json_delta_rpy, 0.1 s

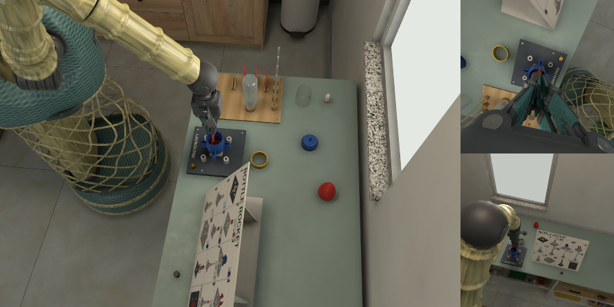R 560 -440 204, 0 1 -100, -96 27 0, 3. Base. Camera 576 -1101 1236, 2 47 -88, 99 -16 -6

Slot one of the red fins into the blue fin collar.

{"arm": {"position": {"x": -3.2, "y": -8.7, "z": -10.0}, "grip": 0.00}}
